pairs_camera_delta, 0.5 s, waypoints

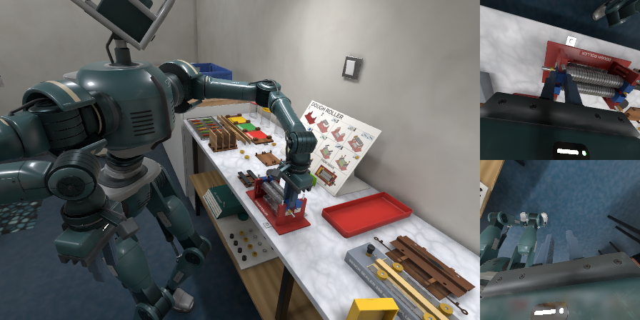R -255 204 488, -4 87 48, -16 47 -87, 25. L 156 129 816, -7 85 52, -42 -50 76, 18. Base. Camera 597, 4 -88 -48

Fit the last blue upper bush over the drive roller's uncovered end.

L: position x=+0 y=+7 z=+4 rotation rx=-0.1 ry=+0.0 rz=+0.0 grip=-18 | base forward=+0 left=+0 turn_left=+0.0
